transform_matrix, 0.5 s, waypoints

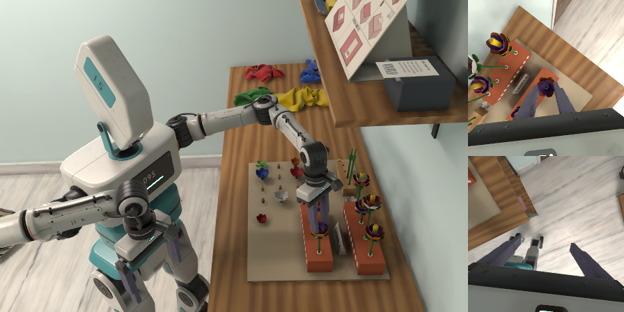R 384 -217 341, 0 0 -100, 0 -100 0, 128. L 583 260 199, 14 -3 -99, -19 -98 0, 38. Base. Camera 945 -559 1164, -50 61 -61, 80 59 -8
right matrix: 1.000 -0.002 0.001 0.384 -0.002 -1.000 0.000 -0.217 0.001 0.000 -1.000 0.341; gripper: 0.128
left matrix: 0.971 -0.194 0.137 0.583 -0.192 -0.981 -0.028 0.260 0.140 0.001 -0.990 0.199; gripper: 0.038
base: 0.000 0.000 0.000

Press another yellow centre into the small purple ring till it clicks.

left matrix: 0.971 -0.194 0.137 0.583 -0.192 -0.981 -0.028 0.261 0.140 0.001 -0.990 0.207; gripper: 0.050
